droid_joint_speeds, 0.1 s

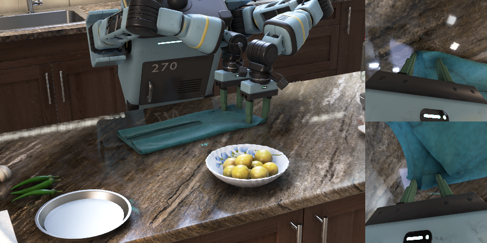R joints 145 -8 -108 98 109 -70 86, 377 102 876, 6 -5 -100, 23 -97 6, 49. L joints 145 31 -119 103 -71 68 77, 503 136 875, -2 -6 -100, 24 -97 5, 49. Torso joints 341. Base. Camera 2039 -546 1536, -89 26 -37, 29 96 -3

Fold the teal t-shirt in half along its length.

[0.01, 0.04, 0.00, 0.05, -0.01, 0.00, 0.01, 0.61, 0.00, -0.03, 0.01, -0.01, 0.00, -0.01, 0.03, 0.61, 0.000, 0.000, 0.000, 0.00]
